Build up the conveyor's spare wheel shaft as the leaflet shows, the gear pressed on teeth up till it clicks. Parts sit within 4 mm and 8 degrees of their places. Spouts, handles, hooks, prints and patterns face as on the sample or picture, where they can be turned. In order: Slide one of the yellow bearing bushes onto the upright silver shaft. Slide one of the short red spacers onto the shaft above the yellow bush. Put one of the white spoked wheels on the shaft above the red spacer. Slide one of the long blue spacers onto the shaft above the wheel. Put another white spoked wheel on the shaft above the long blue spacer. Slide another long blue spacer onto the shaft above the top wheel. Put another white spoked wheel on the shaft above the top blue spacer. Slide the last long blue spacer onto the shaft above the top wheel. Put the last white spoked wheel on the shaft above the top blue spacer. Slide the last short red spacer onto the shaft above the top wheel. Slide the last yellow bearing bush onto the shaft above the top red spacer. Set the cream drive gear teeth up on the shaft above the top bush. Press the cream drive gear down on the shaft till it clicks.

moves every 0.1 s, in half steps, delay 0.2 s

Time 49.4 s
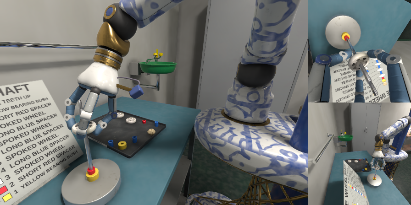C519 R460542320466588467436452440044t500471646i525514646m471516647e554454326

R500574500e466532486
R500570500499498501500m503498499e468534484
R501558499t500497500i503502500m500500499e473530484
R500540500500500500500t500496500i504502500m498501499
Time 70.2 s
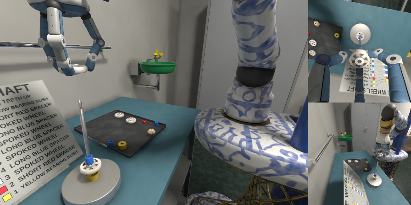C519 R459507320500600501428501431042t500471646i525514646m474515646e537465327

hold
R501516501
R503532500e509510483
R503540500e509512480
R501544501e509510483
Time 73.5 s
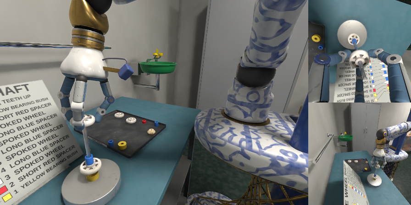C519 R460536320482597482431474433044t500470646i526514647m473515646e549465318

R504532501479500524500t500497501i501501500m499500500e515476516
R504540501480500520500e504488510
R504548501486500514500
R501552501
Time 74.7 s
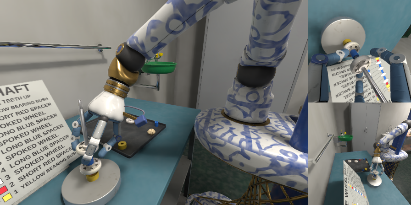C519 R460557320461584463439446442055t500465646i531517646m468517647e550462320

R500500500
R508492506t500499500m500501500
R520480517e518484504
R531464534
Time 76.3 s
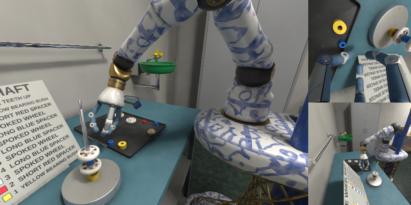C519 R456565356473589463447455429030t500476646i520511645m481511645e528468335

Rt500501500i500500501m501499500
Rt500502500i497499500m503498499
R500500500t500499501i501501501m498501501
hold
R501506501
R501518501
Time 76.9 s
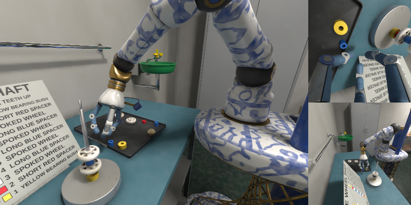C519 R456565356473589464447455428029t500476647i520511646m481511646e527468335

R501524501
R500522503
R501516501
R501512501
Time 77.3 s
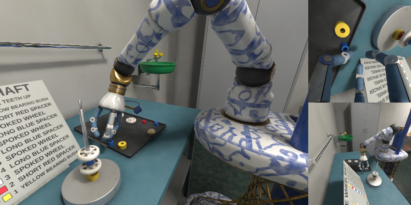C519 R456569356473589464447455428032t500476647i521512646m480512647e526470335

hold
hold
R500500500
hold
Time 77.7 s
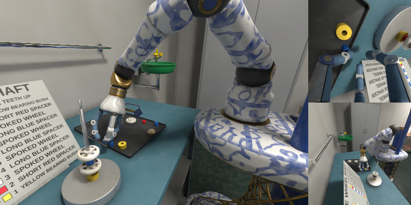C519 R456571357473589464447455428032t500476647i521512646m480512647e525471336

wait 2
R500500500
R500504500e499508496
hold
R500504500
R500500500
hold
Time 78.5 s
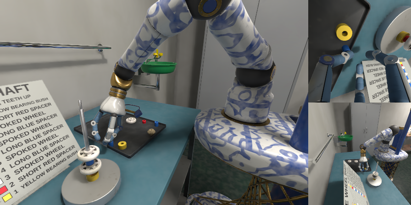C519 R456572357473589464447455428031t500476647i521512646m480512647e525472335

hold
hold
hold
hold
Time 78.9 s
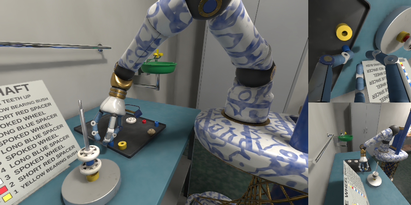C519 R456572357473589464447455428031t500476647i521512646m480512647e525472335

R503500506
R504502510
R506502514t500499500
R506502517
R507500516
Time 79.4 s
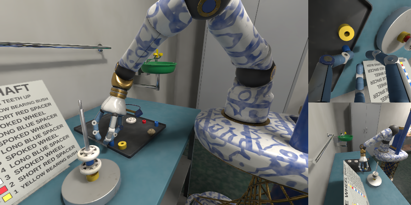C519 R457572358473589464447455428031t500477646i521512646m480512647e525472336

R507500513
R504494507
R500490503t500501500i498499500m501499499
R501492504507502499500t500503499i496498499m505497498
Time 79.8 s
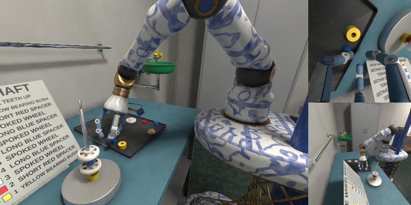C519 R458572361473589464447455428031t500477646i521512646m480512647e524472337

R504496504517502497500
R506500503527502496500t500501500i499499500m501500500
R506502506531502494500t500502499i497498499m502499499e526518449
R503500506533502487500t500500501i501501501m497502501
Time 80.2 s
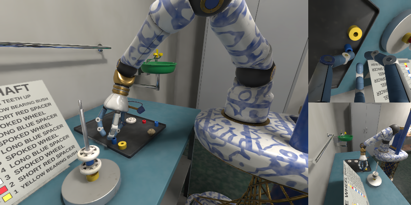C519 R459571362474592472445462425025t500479646i518510646m484509645e526471335

R503500506530502482500
R503502506524502476500t500499501i502501501
R503502508517502472500
R503502508510500476500
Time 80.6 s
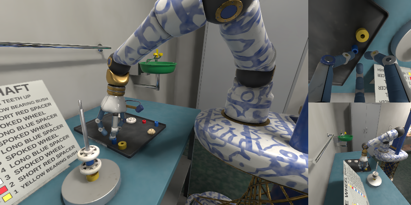C519 R460571364484598493442485420026t500479647i518511646m482511646e530476326

R503504508504500482500
R503502506
hold
hold
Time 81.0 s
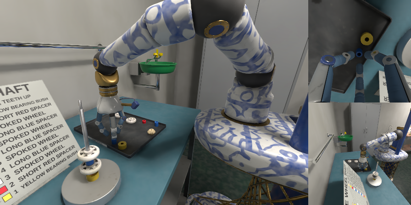C519 R461572366500600500440500420027t500478647i518511647m481511646e526482325

hold
R501508499500508500500
R504518499500514500500
R501522499500510500500
R500522500e494518494
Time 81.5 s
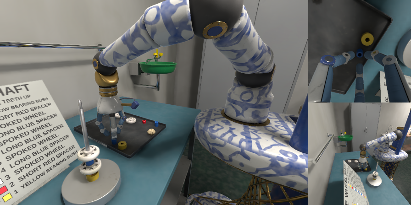C519 R461573366500600500438500421027t500478647i518511647m481511646e525482326

R500518500
R500512500
hold
hold
